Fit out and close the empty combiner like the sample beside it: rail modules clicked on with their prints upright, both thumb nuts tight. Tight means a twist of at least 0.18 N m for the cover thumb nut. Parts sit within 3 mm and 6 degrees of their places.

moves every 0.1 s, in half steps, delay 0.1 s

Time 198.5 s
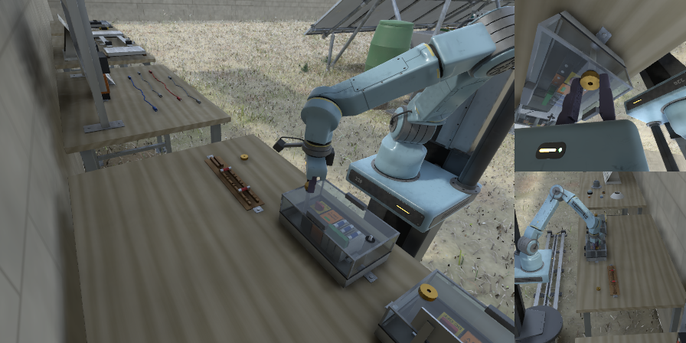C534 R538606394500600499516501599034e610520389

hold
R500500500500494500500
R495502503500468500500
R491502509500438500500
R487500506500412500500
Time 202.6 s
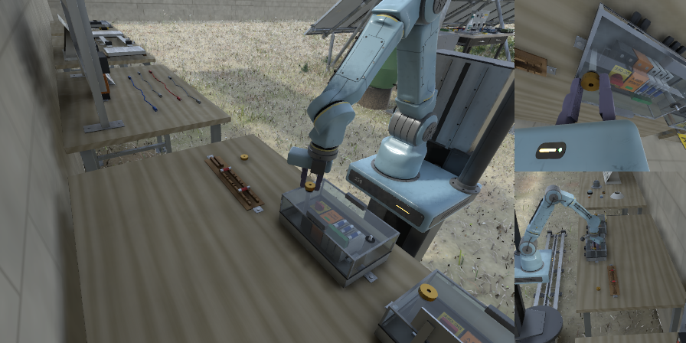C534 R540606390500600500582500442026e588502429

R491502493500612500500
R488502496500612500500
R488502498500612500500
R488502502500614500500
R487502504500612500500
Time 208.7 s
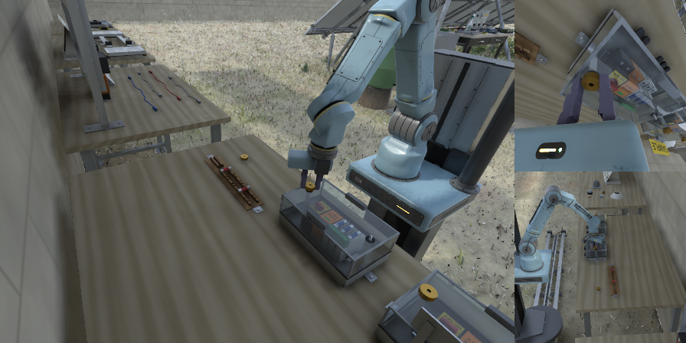C534 R540606391500600500596500471025e587502431

R493502491500602500500
R491502491500610500500
R489502492500612502500
R488502496500612502500
R488502498500610500500
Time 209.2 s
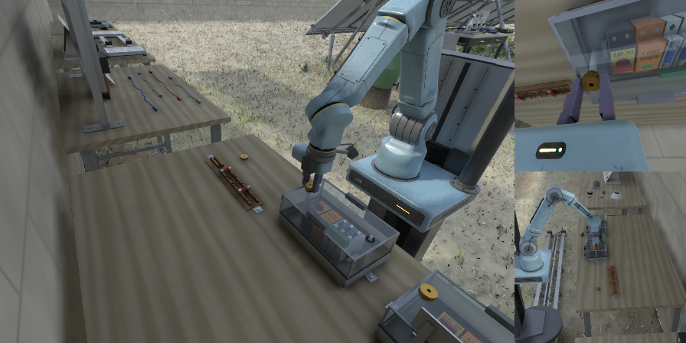C534 R538606388500600500528500404025e590503423

R488502502500612500500
R487502504502610500500
R487502506502612500500
R489502508502612500500
R490502513502612500500
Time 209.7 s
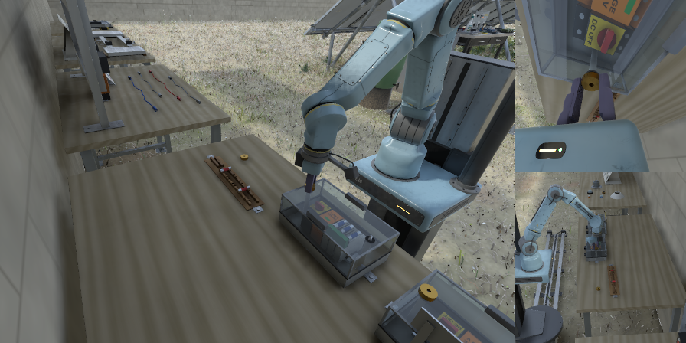C534 R536606389500600500439500421025e594505416

R492502513502612500500
R494504515502612500500
R498504516502612500500
R500504516502610500500e524518457
R502504516502610500500
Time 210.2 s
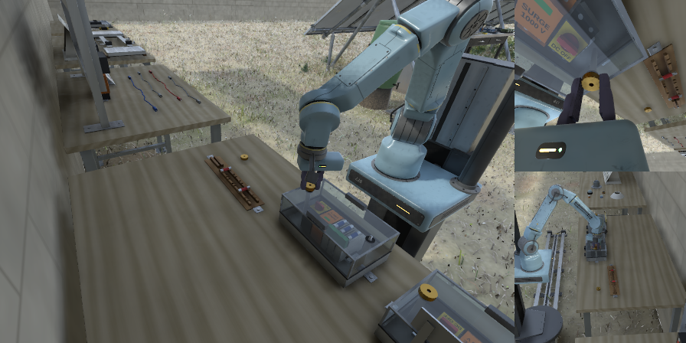C534 R534606391500600499403500523025e599508406

R504504517504610501500
R506504515504612501500
R508504513502610500500
R510504514502608500500
R508504511504598501500
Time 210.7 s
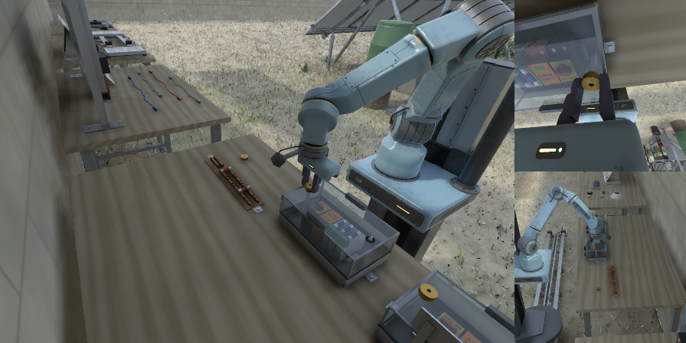C534 R536606393500600499459501591025e606515395

R509504509504580501511
R505504509504546501500
hold
hold
R500500500500494500500
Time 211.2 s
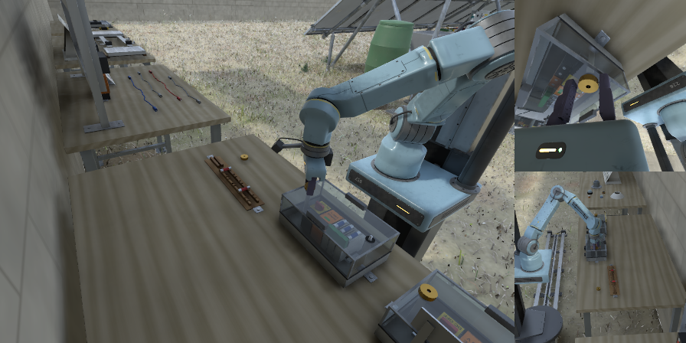C534 R537607395500600500506500600036e609519390

R495500503500468500500
R491500507500438500500
R488500502500412498500
R486500496498394498500
R487500490498386498500
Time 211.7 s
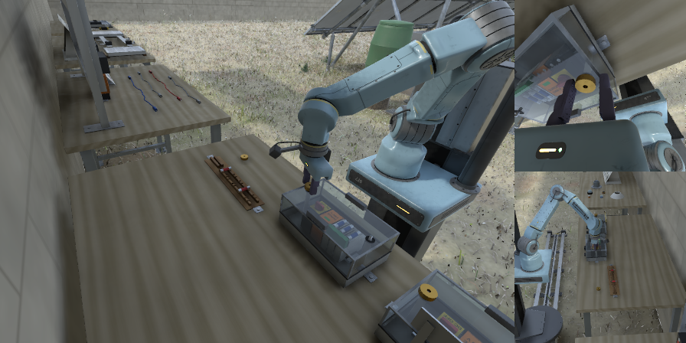C534 R535607395500600501456500590036e604513398

R488500488498388500500
R490500484498388500500
R494500485500390500500
R499498482500386500500
R501498482500386498500
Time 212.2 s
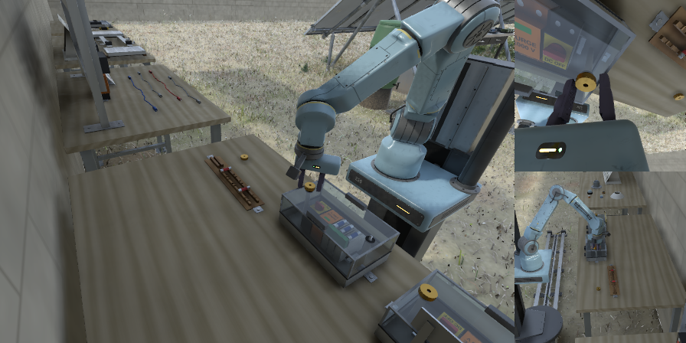C534 R533607392499600500400499507036e597508408

R505500482500388498500
R508500485500390500500
R510500485498388500500
R514500490500388498500
R515500492500388498500
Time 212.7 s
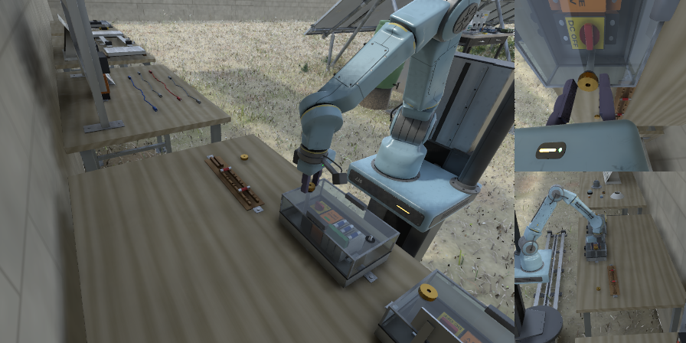C534 R535607388500600500454500411036e593505416

R517500494500390500500
R516500500500388500500
R516498502500388500500
R515500506500390498500
R515500508500386498500
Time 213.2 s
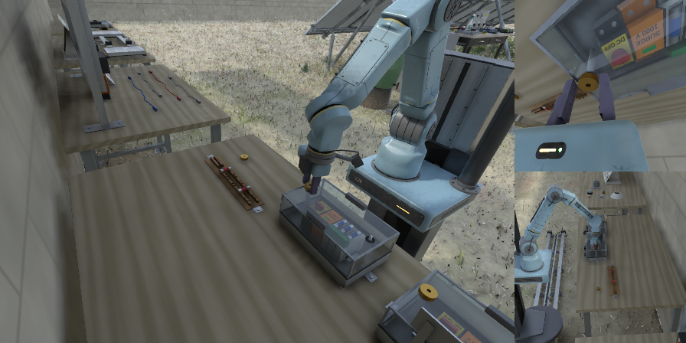C534 R539607388500600500545500411036e589503425

R508498511498388500500
R506498515498390500500
R500500514500404500500
R499500510500424500482
R499500506500456500500
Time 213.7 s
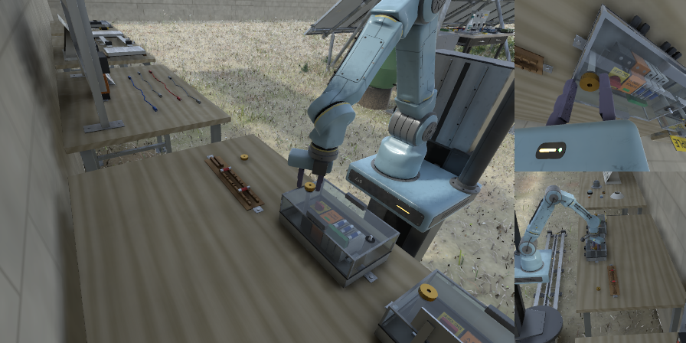C534 R540607391500600500600500493033e586502433

hold
R498500500500498500500
hold
hold
R500500500500500500490
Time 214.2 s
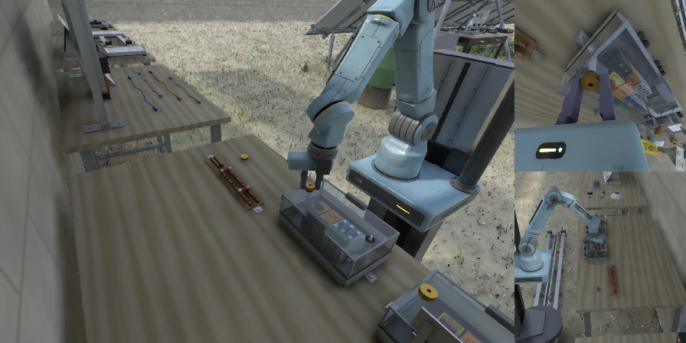C534 R540607391500600500600500500026e585502433

hold
hold
hold
hold
R501502496500534500500
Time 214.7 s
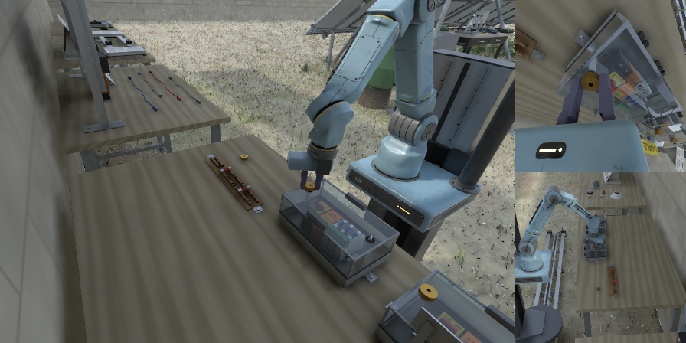C534 R540607391500600500600500500025e585502433

R499502494500568502500
R497502492502594500500
R493502491502610500500
R491502493502616500500
R489502494500620502500
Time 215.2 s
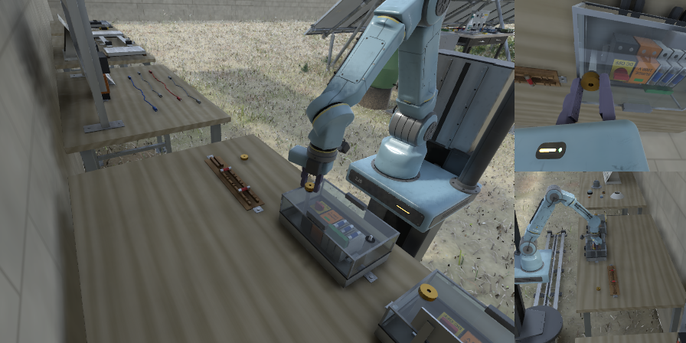C534 R539607389500600500565500424025e589502427

R488502498502620502500
R486502500502616500500
R487502504502618500500
R487502506502620500500
R488502510502618500500
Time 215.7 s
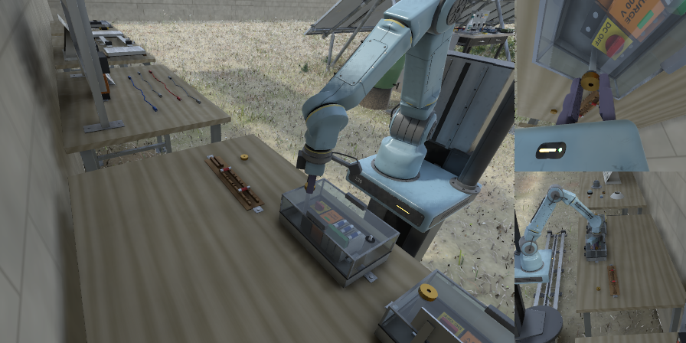C534 R536606388500600500452500413025e592504418

R490504513502618500500
R492504515502618500500
R495504518502616500500
R497504518502618500500
R501504520502618500500
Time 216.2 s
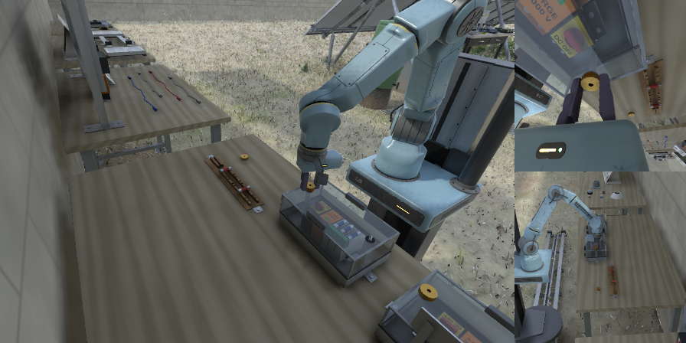C534 R534606391500600499400500492025e597507410

R503504519502616500500
R505504519502616500500
R510504518502616500500
R510504516502616500500
R512504514504616501500
